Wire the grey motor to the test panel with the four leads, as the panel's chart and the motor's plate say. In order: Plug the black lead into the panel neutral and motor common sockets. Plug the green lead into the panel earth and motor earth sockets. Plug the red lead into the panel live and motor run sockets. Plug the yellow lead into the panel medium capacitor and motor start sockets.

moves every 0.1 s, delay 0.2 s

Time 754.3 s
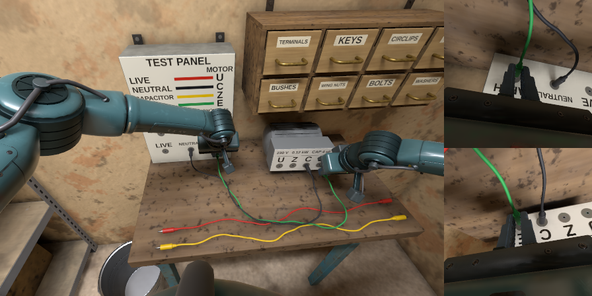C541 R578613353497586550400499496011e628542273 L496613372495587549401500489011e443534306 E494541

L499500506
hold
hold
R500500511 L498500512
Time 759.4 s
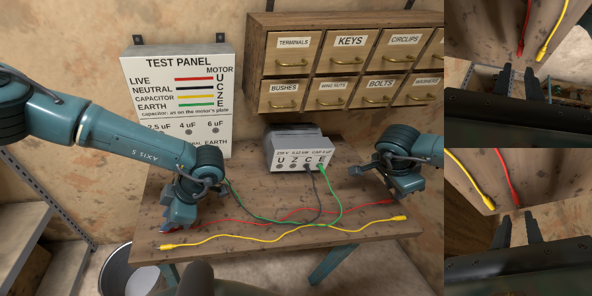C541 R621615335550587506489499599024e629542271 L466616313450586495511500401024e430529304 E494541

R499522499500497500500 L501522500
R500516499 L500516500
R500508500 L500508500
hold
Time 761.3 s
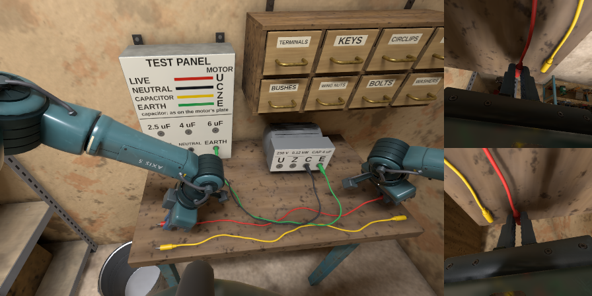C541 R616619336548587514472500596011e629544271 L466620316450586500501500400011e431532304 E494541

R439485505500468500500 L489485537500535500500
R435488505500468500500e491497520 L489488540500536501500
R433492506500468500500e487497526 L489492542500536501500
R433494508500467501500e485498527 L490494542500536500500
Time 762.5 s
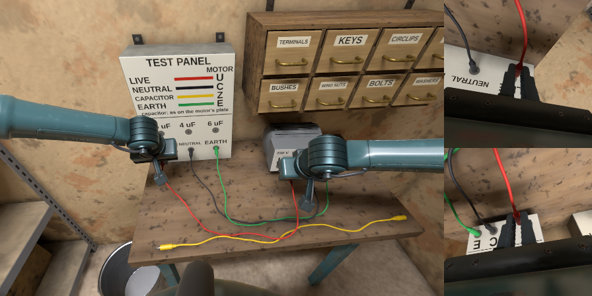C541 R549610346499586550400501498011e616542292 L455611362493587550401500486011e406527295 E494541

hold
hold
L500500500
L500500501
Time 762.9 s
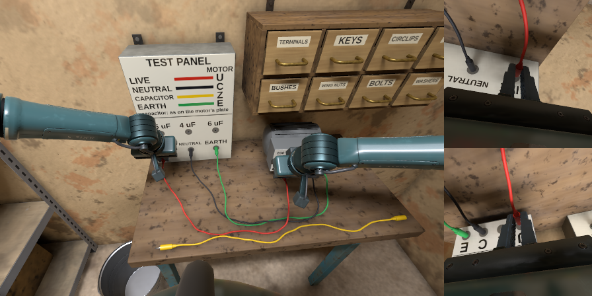C541 R546611349497586550400500495011e614543294 L454612365494586550401500489011e407529296 E494541

R501502503 L500502503
R501504507 L500504505
R500504507 L500504506501500500500
R500503506 L500502506
R500501507 L499501507
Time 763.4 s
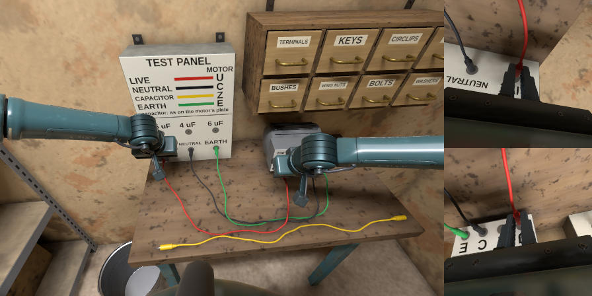C541 R546612350497586550400500495011e613543294 L454613367494586550401500489011e408529296 E494541

R500500508 L499500508
R500500506 L500500506
hold
hold
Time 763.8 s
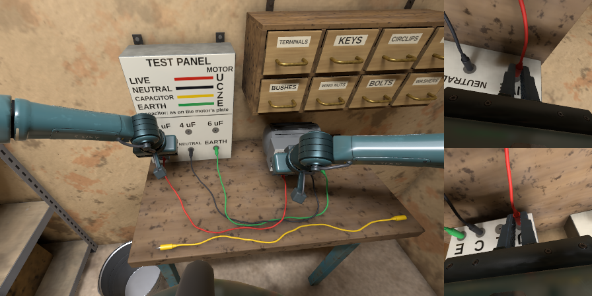C541 R546613353497587550400500496011e612543295 L453614369494586550401500489011e409530297 E494541

hold
R500500511 L499500511
R500499519 L498500520
R500499518 L498500520
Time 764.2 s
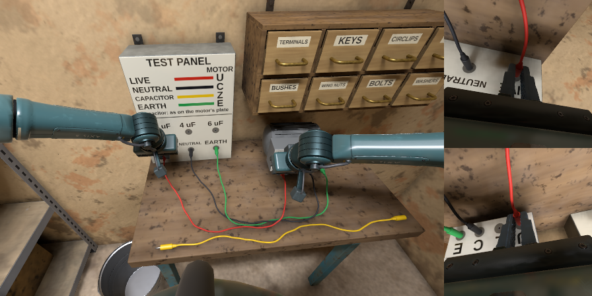C541 R546613353497587550400500495011e612543296 L453614370494586550401500489011e409531297 E494541

R500499513502501499500 L499499516
R500499506 L500499507
R501499499 L500499499
R501499497 L500499498
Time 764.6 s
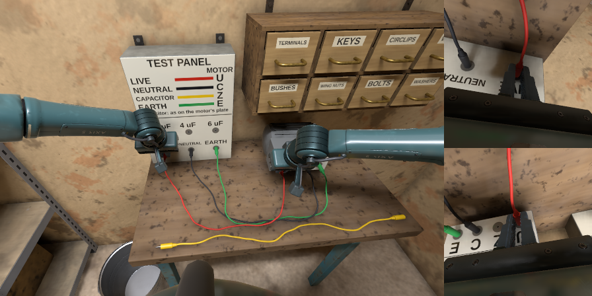C541 R546613356498588548400500496011e610543298 L453614373494587548401500489011e411532299 E494541

L501499498
hold
R501499498500500500500
R501499498500500500510 L500499498500500500510
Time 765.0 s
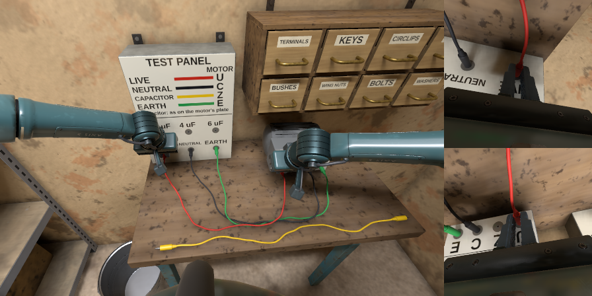C541 R546613355498586550400500496011e611544296 L453614371494586551401500489011e409531297 E494541

hold
L500499499
hold
hold
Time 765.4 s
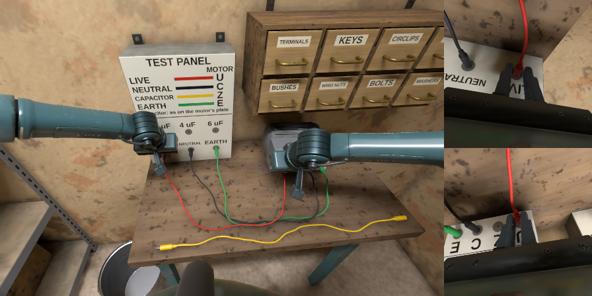C541 R546613355498586550400500496011e612544296 L453614371494586551401500489021e409531297 E494541

hold
R501499499 L500499498
R505493493500501500500 L501493491500499500500
R512486486500504500500 L503485480500496500500
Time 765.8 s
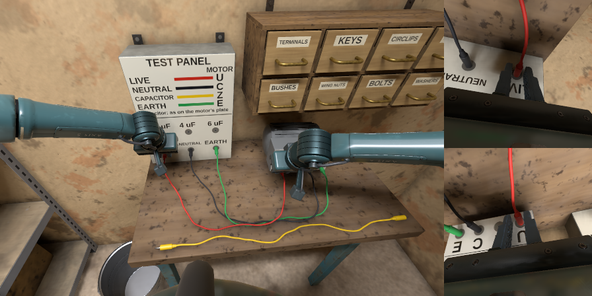C541 R547613354498586550400500496021e612543296 L453613371494586551401500489021e409531297 E494541

R528482478500513500500 L506482465500487500500
R543483474500523500500 L507483454500476500500
R554488473500530500500 L508488448500469500500
R559491473500534500503 L509492445500466500503e516490506
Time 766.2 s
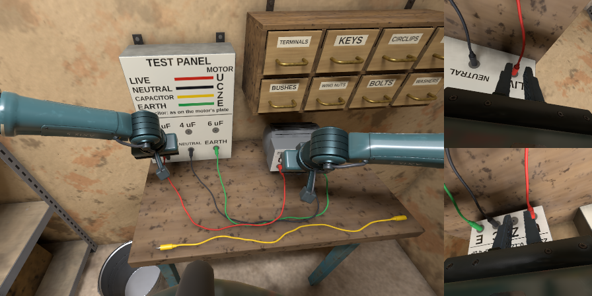C541 R555607347504586550400500508021e617542291 L455608361488586550403500476021e407527295 E494541

R563496474500535500500 L510496443500464500500e522493509
R566498474500534500500 L511498442500464500500
R567502474500534500500 L512502442499464500500
R565504475500534499500 L512505443499465500500
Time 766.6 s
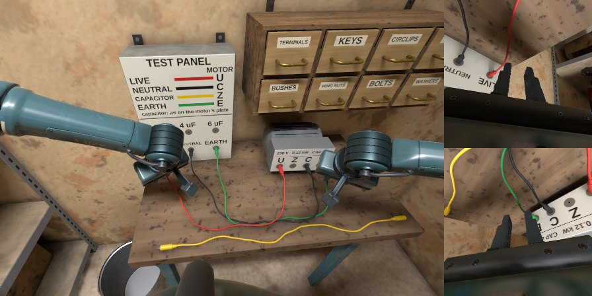C541 R579604336526586543415500553024e626541277 L459605338467586539425501434024e413523297 E494541

R561507478499535499500 L511508446500464500500
R557508480499534500500 L511509451500465500500
R549510484500533500500 L510511459499466500500
R541513486500530499500 L508513466499468500500e512515505
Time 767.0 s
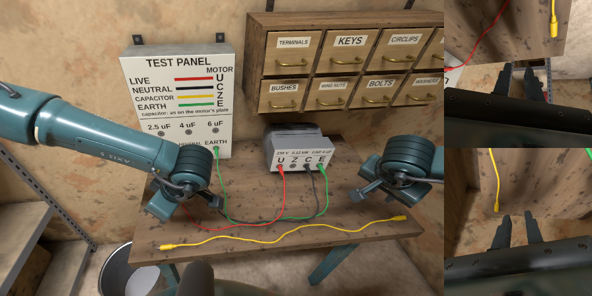C541 R606606326543587525451500587024e632541262 L464607315453586517467501406024e422527302 E494541

R528515492500523499500 L506515478500476500500
R517514497500514500500 L504515488500485499500
R508509500500507500500 L502510495500493499500
L500504498500497500500
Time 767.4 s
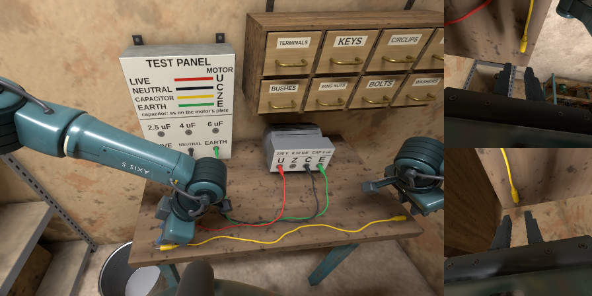C541 R621612322550587506487500599024e633542259 L467613303450586498505500400024e427533304 E494541

R500500500
hold
R500501500 L500501501
R499508500500499500500 L500507501
R499515500500498500500 L500514502500499500500
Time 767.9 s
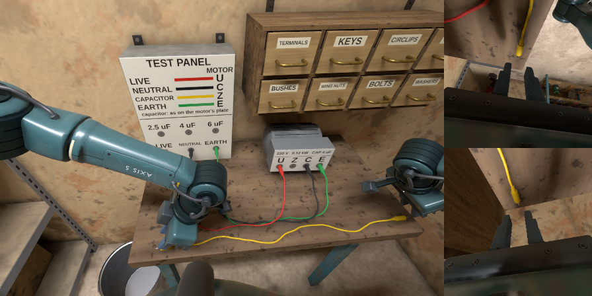C541 R622613322550587505491500600024e633542260 L468614302450587495510500401024e427535304 E494541

R499522500500497500500 L499521501500498500500
R499525501500497500500 L500524501500498499500
R500523500500498500500 L500522500
R500516500 L500516501
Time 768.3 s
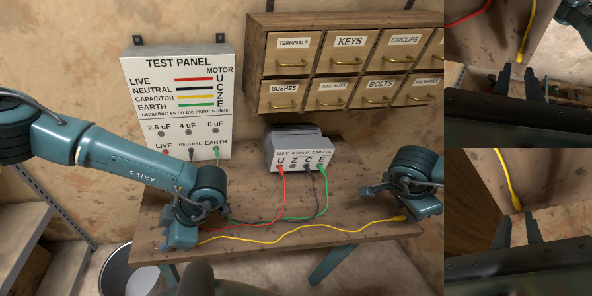C541 R622619322550587506489500599024e632543261 L467620303450586494512500401024e428539304 E494541

R500508500 L500509500
R500503500
hold
R500501500500500500476 L500501500500500500476
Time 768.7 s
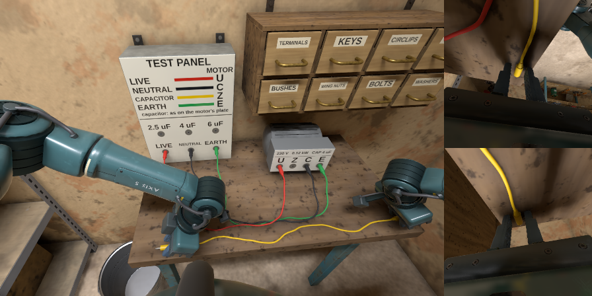C541 R622626322550586507487500599024e632544263 L467627303451587494512500401024e429543304 E494541

hold
R500501499
hold
hold
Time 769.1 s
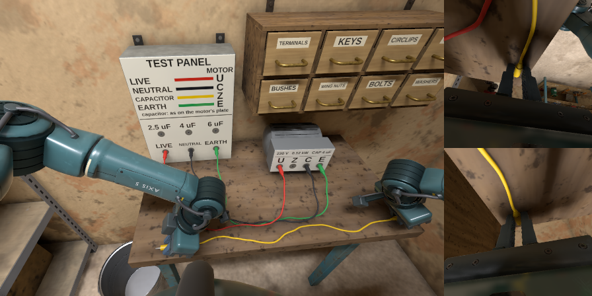C541 R622626322550586507487500599012e632544264 L467627303451587494512500401012e429543304 E494541

hold
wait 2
R496491500500497500500 L500489504500503500500
R491481502499492500500 L501478509500509500500
R482475507500482500500 L502470518500519500500
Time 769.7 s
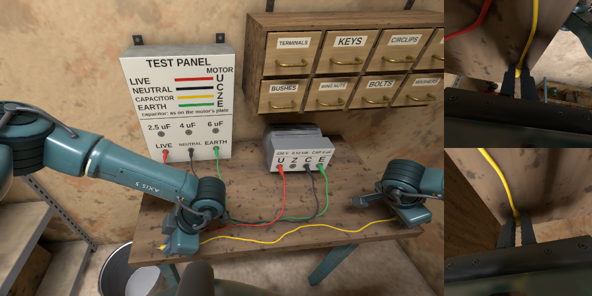C541 R622626322550586507486500599011e632544263 L467626303451587494512500401011e429543304 E494541

R472477510500474500500 L503469526500528501500
R461479513500469501500 L504467535500533501500
R453482514500467501500 L505468541500535500500
R447485516500467500500e496497515 L506470547500535500500e494484496
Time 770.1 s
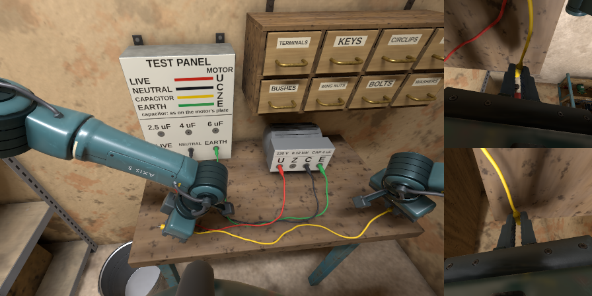C541 R613616325546586521459500591011e633543260 L468614311451587509481500402011e428535304 E494541

R443488518500467500500e493497523 L508471552500536500500e490476493
R441491520500467500500e490498528 L507474554500536500500
R440494520500467500500e488500530 L508476555500536500500
R443497520500467500500e486499530 L508481553500535500500
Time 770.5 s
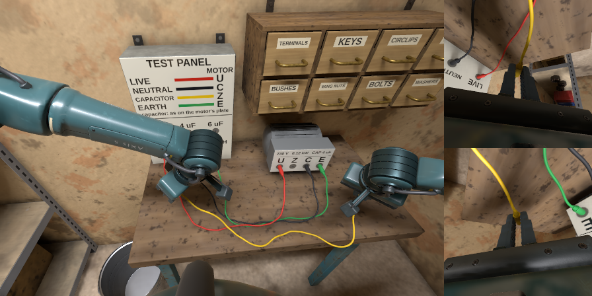C541 R590610332531586540421500562011e631542266 L471601331462587532436500423011e425524302 E494541

R447501521499467501500 L508485552500535500500
R454503522499468501500 L507490549500535500500
R460504522500471501500 L506494544500532500500
R472507521501481500500 L504500536500521500500
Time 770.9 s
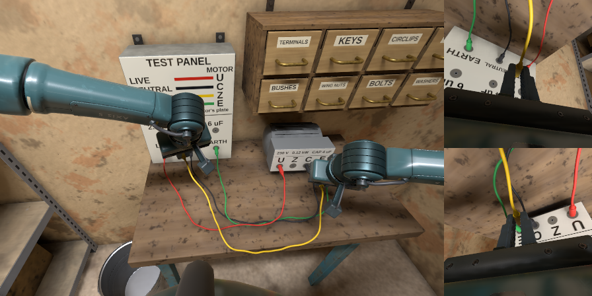C541 R565609342507587549401500513011e624541280 L474593356485587548405500470011e419520299 E494541

R484507519500491500500 L502503527500510500500
R494505512 L501504515
L500502505
R500500500 L500500500500500500500
